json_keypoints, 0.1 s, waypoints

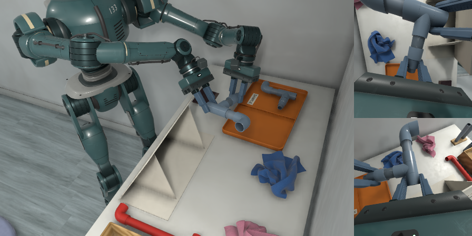R 544 146 1040, 70 2 -72, 17 -97 14, 32. L 556 251 1030, 11 -31 -94, -98 -19 -6, 24. Base. Camera 1168 -391 1726, -63 41 -66, 59 80 -7
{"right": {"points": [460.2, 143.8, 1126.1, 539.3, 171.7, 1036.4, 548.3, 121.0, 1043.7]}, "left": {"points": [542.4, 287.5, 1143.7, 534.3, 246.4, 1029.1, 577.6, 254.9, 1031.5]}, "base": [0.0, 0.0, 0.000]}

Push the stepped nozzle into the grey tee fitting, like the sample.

{"right": {"points": [453.7, 153.6, 1124.6, 535.1, 168.1, 1037.0, 539.0, 148.4, 1039.7]}, "left": {"points": [543.6, 276.2, 1145.7, 547.0, 237.2, 1031.8, 566.9, 240.9, 1033.0]}, "base": [0.0, 0.1, 0.000]}
